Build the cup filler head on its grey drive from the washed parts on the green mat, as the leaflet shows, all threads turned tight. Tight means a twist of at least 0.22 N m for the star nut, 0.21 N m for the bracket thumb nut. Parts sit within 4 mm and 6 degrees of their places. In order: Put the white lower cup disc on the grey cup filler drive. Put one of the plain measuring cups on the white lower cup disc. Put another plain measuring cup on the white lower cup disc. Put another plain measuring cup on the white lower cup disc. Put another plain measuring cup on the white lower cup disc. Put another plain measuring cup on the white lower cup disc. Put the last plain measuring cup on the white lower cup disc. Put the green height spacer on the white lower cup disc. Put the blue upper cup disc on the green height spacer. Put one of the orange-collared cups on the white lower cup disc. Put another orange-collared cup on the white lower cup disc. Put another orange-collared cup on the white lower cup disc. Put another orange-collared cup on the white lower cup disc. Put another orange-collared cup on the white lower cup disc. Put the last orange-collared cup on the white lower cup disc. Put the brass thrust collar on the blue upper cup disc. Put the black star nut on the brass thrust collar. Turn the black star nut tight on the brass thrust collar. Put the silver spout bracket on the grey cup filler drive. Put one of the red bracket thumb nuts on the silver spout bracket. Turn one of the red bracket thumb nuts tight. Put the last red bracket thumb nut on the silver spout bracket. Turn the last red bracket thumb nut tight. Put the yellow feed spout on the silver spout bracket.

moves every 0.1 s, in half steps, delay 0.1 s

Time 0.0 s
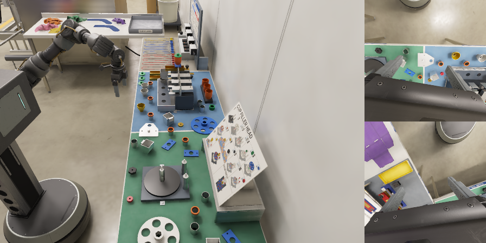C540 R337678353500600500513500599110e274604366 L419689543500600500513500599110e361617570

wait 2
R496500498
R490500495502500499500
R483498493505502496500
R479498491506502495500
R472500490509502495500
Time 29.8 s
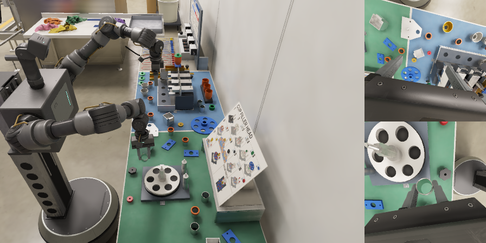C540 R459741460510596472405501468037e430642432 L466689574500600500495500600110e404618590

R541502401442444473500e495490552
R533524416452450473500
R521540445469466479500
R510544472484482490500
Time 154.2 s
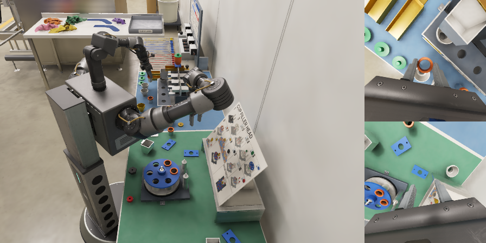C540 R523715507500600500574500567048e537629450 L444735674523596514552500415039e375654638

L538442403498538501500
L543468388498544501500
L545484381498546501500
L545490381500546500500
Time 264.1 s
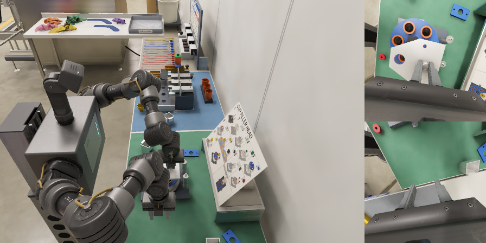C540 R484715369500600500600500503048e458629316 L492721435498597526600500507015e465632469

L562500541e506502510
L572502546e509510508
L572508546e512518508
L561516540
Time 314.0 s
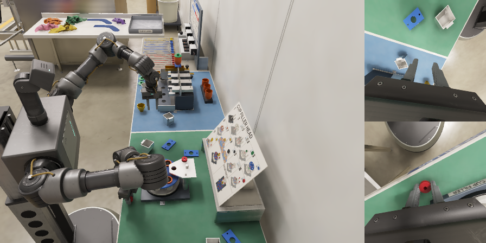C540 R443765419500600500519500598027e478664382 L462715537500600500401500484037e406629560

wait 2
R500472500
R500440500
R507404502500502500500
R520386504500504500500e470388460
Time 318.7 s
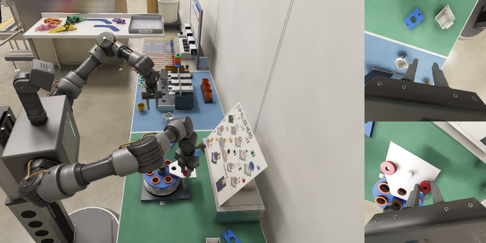C540 R510734435500600500565500424027e474649388 L462715537500600500401500484037e406629560

R499504498500626500500
R499504498500626500500e501502502
R499504498500624500500e500498500
R497504500500624500500e501500504
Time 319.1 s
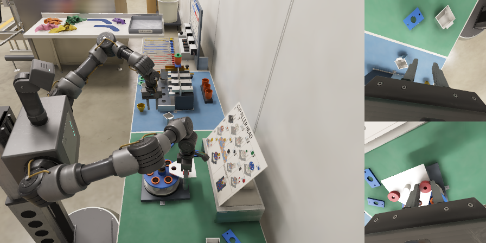C540 R510734435500600500483500401027e474649387 L462715537500600500401500484037e406629560

R497504500500624500500e501502502
R497504500500626500500e500500503
R497504500500626500500e501504502
R497504500500624500500e501504502
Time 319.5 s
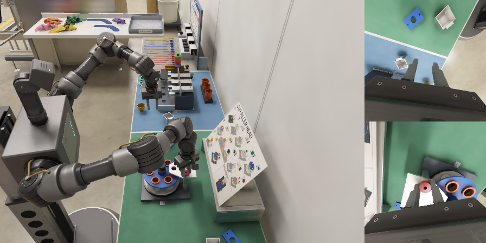C540 R510734435500600500409500459027e474649387 L462715537500600500401500484037e406629560

R498504501500624500500e501504502
R498504501500624500500e500502500
R498504501500624500500e500500500
R498504501500624500500e498498501
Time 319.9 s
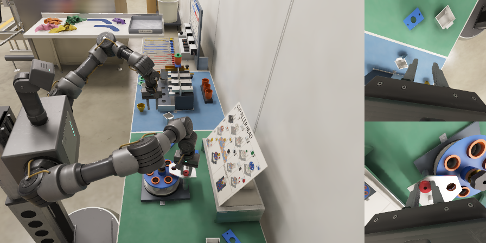C540 R510734435500600500410500544027e474649387 L462715537500600500401500484037e406629560

R498504501500624500500e502504499
R498504501500620500500e503510497
R498504501500608500500e502506499
R498504501500590500500
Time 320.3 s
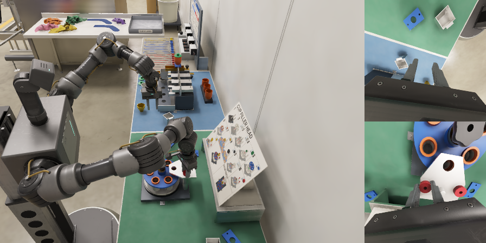C540 R510734435500600500463500593027e474650387 L462715537500600500401500484037e406629560

R498504501500552500500
R498504501500522500500
hold
hold
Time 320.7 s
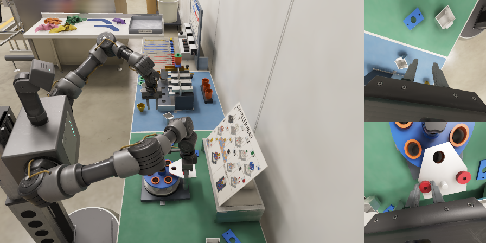C540 R510734435500600500495500600027e475651387 L462715537500600500401500484037e406629560

R500500500500500500500
hold
hold
hold
R500500500500500500511
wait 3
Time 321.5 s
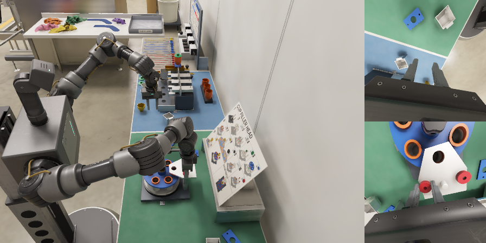C540 R510734435500600500496500600038e475651387 L462715538500600500401500484037e406629560

R500500500500496500500
R500502500500460500500
R498504501500414500500
R498502501500384500500e491476505
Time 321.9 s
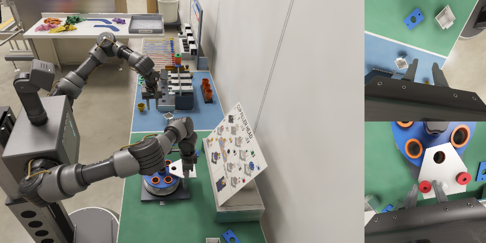C540 R510735435500600500478500598038e474650387 L462715537500600500401500484037e406629560

R500500500500376500500
R499500498500376500500
R500500500500376500500
R500500500500376500500e494486505
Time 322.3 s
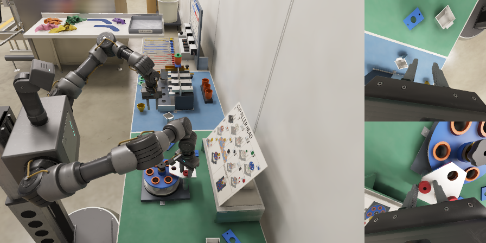C540 R510735435500600500417500556038e473646388 L462715538500600500401500484037e406629560

R500498500500378500500e497494503
R500500500500378500500e500500500
R499500498500376500500e500500500
R499500498500376500500e502502499
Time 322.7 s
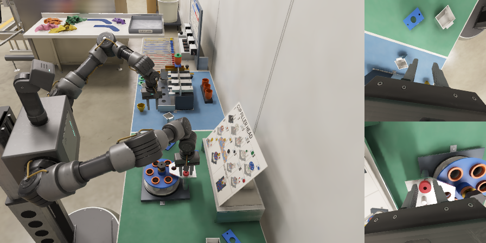C540 R510735435500600500407500463038e472644389 L462715538500600500401500484037e406629560

R500500500500376500500e500500500
R500500500500376500500e501502502
R500500500500378500500e500500500
R500500500500376500500e499498498
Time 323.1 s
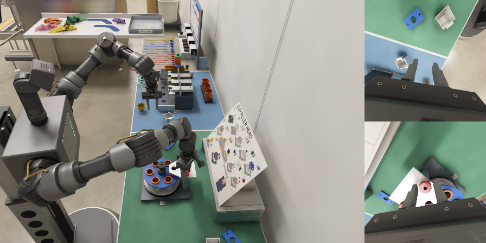C540 R510735435500600500458500409038e472644389 L462715537500600500401500484037e406629560

R500498500500376500500e500500500
R500498500500376500500e500500500
R500500500500376500500e499498498
R500500500500376500500e499498498
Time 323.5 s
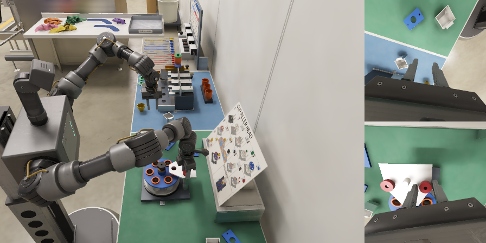C540 R510735435500600500552500415038e472644389 L462715537500600500401500484037e406629560

R500500500500376500500e502504499
R500500500500376500500e502502499
R500500500500376500500e500500500
R500500500500376500500e498498501
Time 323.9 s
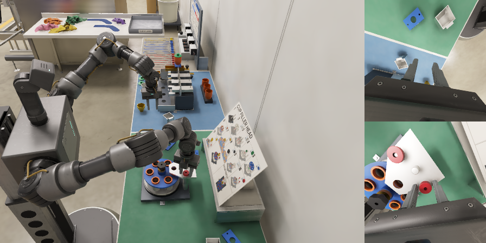C540 R510735435500600500597500474038e472645389 L462715538500600500401500484037e406629560

R499500498500374500500e500500500
R499500498500376500500
R500500500500380500462
R500498500500416500500
